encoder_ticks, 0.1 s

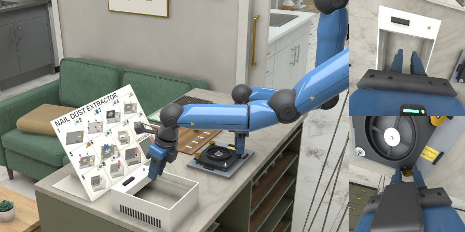R joints 1 -10 112 0 -102 4, 373 -221 55, 0 0 -100, -9 -100 0, 32. L joints -13 45 45 9 -74 152, 716 34 131, 24 -20 -95, -64 -77 1, 24. Torso joints 829. Base. Camera 803 1247 864, -11 -91 -40, -99 13 -2
2058,1937,3317,2047,890,2095,32,1899,2559,2555,2146,1211,3779,24,829,0,0,2048

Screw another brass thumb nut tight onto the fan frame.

2058,1937,3319,2047,889,1787,32,1899,2560,2555,2146,1211,3779,24,829,0,0,2048
